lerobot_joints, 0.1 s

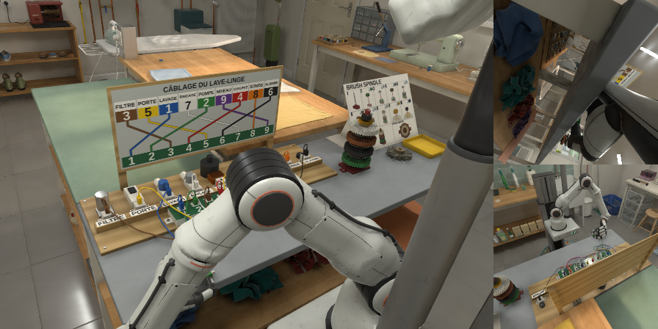R joints -70 43 110 -101 121 36, 372 221 10, 3 -98 -20, 100 2 8, 0, tips 22 51 154, 26 79 156, 9 64 90, -14 61 79, -32 59 73. Torso joints 401. Base. Camera -200 540 727, 70 -50 -51, -55 -83 6
{"j1.pos": -69.9, "j2.pos": 42.9, "j3.pos": 109.7, "j4.pos": -100.6, "j5.pos": 120.7, "j6.pos": 36.0, "grip.pos": 0, "thumb_x.pos": 22.4, "thumb_y.pos": 50.7, "thumb_z.pos": 154.1, "index_x.pos": 26.1, "index_y.pos": 78.5, "index_z.pos": 156.4, "middle_x.pos": 9.3, "middle_y.pos": 63.6, "middle_z.pos": 89.5, "ring_x.pos": -14.5, "ring_y.pos": 61.2, "ring_z.pos": 79.5, "little_x.pos": -31.7, "little_y.pos": 59.0, "little_z.pos": 72.7, "t1.pos": 400.6, "forward.pos": 0.0, "left.pos": 0.0, "turn_left.pos": 0.0}

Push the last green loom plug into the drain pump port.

{"j1.pos": -68.9, "j2.pos": 32.8, "j3.pos": 115.1, "j4.pos": -95.0, "j5.pos": 113.8, "j6.pos": 41.6, "grip.pos": 0, "thumb_x.pos": 27.0, "thumb_y.pos": 71.7, "thumb_z.pos": 143.7, "index_x.pos": 30.1, "index_y.pos": 59.0, "index_z.pos": 144.5, "middle_x.pos": 9.3, "middle_y.pos": 63.6, "middle_z.pos": 91.5, "ring_x.pos": -14.5, "ring_y.pos": 60.7, "ring_z.pos": 81.0, "little_x.pos": -30.9, "little_y.pos": 59.0, "little_z.pos": 73.0, "t1.pos": 400.3, "forward.pos": 0.1, "left.pos": 0.0, "turn_left.pos": 0.0}
